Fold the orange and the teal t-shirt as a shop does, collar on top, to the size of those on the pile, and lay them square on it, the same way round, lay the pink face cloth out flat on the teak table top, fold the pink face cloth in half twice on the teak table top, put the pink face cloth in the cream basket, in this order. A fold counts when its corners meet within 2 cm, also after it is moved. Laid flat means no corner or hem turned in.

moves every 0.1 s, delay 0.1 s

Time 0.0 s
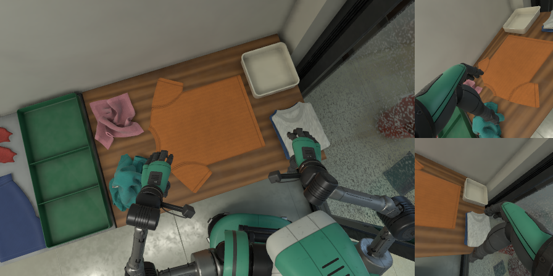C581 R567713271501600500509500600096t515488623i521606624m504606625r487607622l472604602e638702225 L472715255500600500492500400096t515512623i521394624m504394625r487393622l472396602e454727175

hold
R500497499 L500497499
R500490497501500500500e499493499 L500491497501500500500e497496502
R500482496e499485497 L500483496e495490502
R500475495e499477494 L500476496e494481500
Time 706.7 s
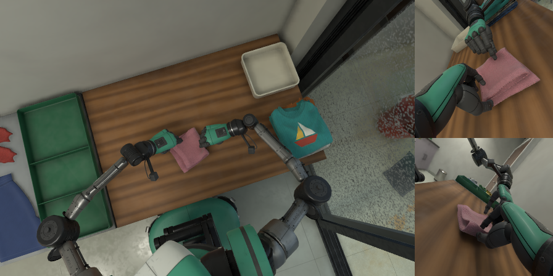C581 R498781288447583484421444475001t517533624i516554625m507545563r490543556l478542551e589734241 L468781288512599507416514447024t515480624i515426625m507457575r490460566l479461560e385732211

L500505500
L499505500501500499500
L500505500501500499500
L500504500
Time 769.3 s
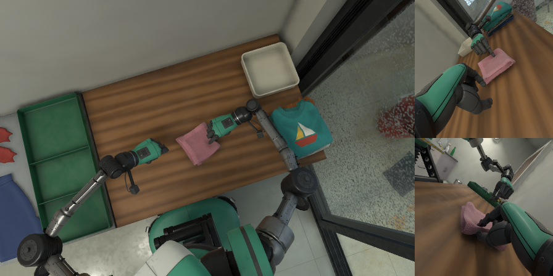C581 R507783295451583474427445461000t517535625i524554627m506544564r490542557l479541552e580738248 L457771278518598511416521449017t515476624i515430625m506457574r490460566l479461560e373729198

R498489499r500501499
R497487499501500499500
R497485499
R496484498501500499500
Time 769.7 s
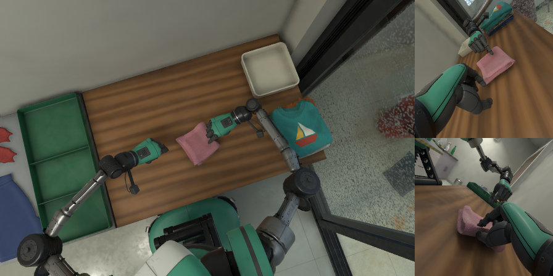C581 R506779295452584475426446460000t517535625i524554627m506545563r490543556l478542551e581736247 L457771278518598511416521449017t515476624i515430625m506457574r490460566l479461560e373729198

R495482498501500498500
R492481497501500498500
R489479496501501498500
R488479495501501497500
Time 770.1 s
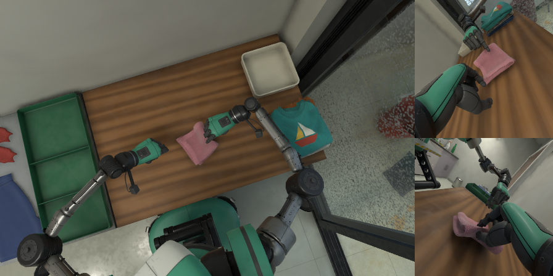C581 R503772294455586476424448460000t517535625i524554627m506545563r490543556l478542551e583734247 L457771279518598511416521449017t515476624i515430625m506457574r490460566l479461560e373729198

R487478495502501497500
R489478496502501497500
R492478497502502497500
R495478500502503497500e505488501
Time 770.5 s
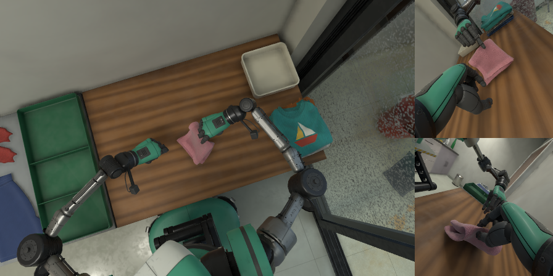C581 R499763292458588478422453460000t517534625i523553627m506545563r490543556l478542551e584731248 L457771279518598511416521449017t515476624i515430625m506457574r490460566l479461560e373729198

R496479501501504497500
R496480502501505497500
R496481503502505497500
R496482504502504497500
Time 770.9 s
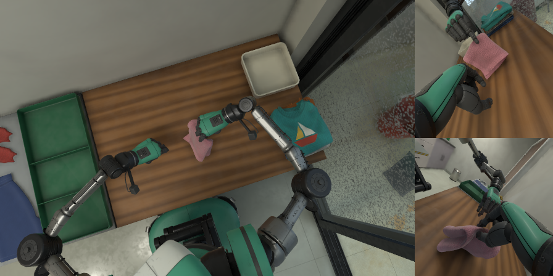C581 R497755292461590483417457464000t516534625i523553627m506545563r490543556l478542551e586727248 L457771279518598511416521449017t515476624i515430625m506457574r490460566l479461560e373729198

R497483504501503497500
R497486504501503498500
R498488504501503498500
R499491503
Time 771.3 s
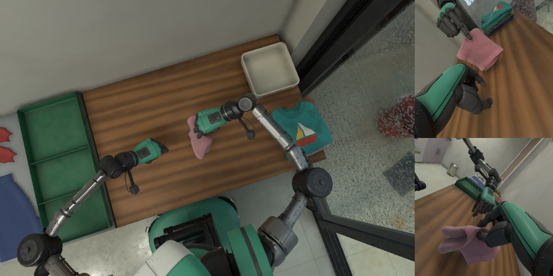C581 R496749294463592486414461467000t516534625i523553626m506545563r490543556l478542551e586725249 L457771279518598511416521449017t515476624i515430625m506457574r490460566l479461560e373729198

hold
hold
hold
hold
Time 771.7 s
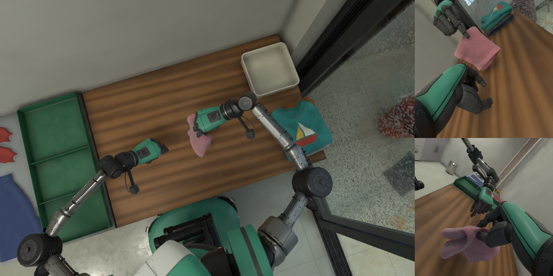C581 R496747295464592487413462468000t516534625i523553626m506545563r490543556l478542551e585724249 L457771279518598511416521449017t515476624i515430625m506457574r490460566l479461560e373729198

hold
hold
hold
hold
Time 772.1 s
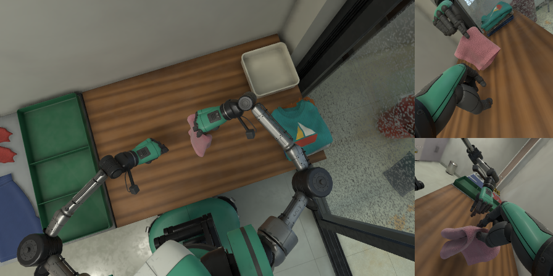C581 R496747295464592487413462468000t516534625i523553626m506545563r490543556l478542551e585724249 L457771279518598511416521449017t515476624i515430625m506457574r490460566l479461560e373729198

hold
hold
hold
hold
